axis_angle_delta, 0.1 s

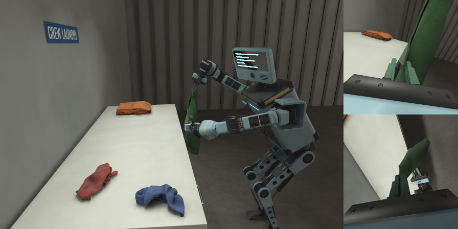R 584 -173 1139, 43 -7 -90, -89 13 -43, 3. L 633 -119 901, 21 -98 -3, -98 -21 0, 25. Base. Camera 823 1559 1489, -4 -95 -29, -100 5 -2

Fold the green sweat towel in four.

right position: 0.0 0.0 0.0; rotation: 0.57 0.74 0.36 0.1; gripper: 0.0
left position: 0.0 0.0 0.0; gripper: 0.1
